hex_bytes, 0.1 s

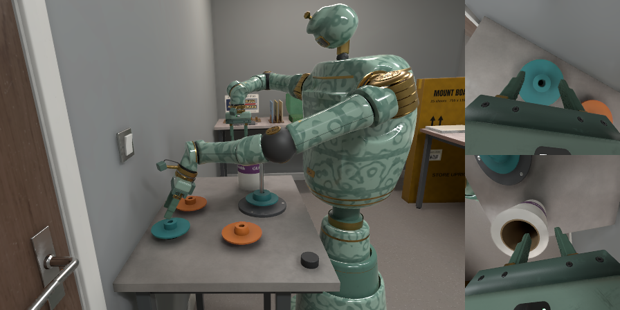R 19 277 1246, 1 100 -1, -100 1 3, 48. L -227 411 837, -48 87 -12, -24 0 97, 68. Base. Camera 504, -1 27 96, 100 4 0

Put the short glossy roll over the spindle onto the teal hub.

7FF802876800800800904800800800800800800620800800800
